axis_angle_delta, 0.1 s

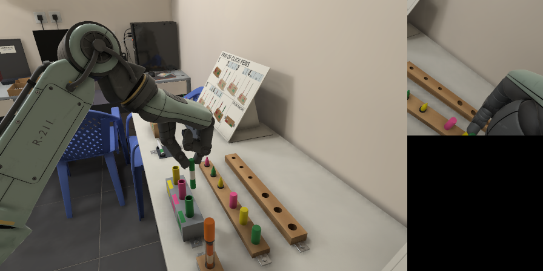R 375 406 180, 8 4 -100, 92 39 9, 0, tips 20 43 148, 22 69 150, 8 54 76, -13 51 68. Camera 435 -18 450, -7 89 -45, 100 7 -2

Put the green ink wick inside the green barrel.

position: -0.6 -1.5 -0.3; rotation: -0.91 0.41 -0.07 0.6; thumb: 0.2 0.9 -0.3; index: 0.1 -0.9 -0.3; middle: 0.0 0.0 0.0; ring: 0.0 0.0 0.1
